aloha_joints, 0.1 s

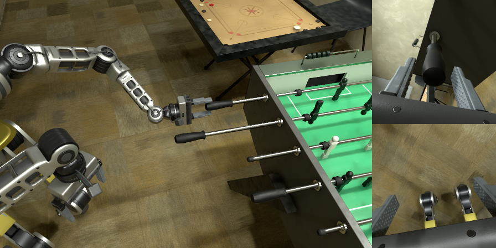R joints 93 10 -80 79 -89 101 -111, 465 3 916, 0 0 -100, 0 -100 0, 110. L joints 41 61 -70 77 -36 -60 39, 570 554 796, 78 63 1, 7 -8 -99, 54. Torso joints 299. Camera 844 -186 1575, -30 59 -75, 89 45 0
[0.719, 1.066, -1.226, 1.340, -0.628, -1.042, 0.689, 0.49, 1.624, 0.174, -1.403, 1.375, -1.553, 1.754, -1.934, 1.00, 0.299]

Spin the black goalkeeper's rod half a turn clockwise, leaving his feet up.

[0.789, 1.025, -1.272, 1.211, -0.632, -0.966, 0.724, 0.44, 1.625, 0.174, -1.403, 1.375, -1.552, 1.755, -1.934, 1.00, 0.298]
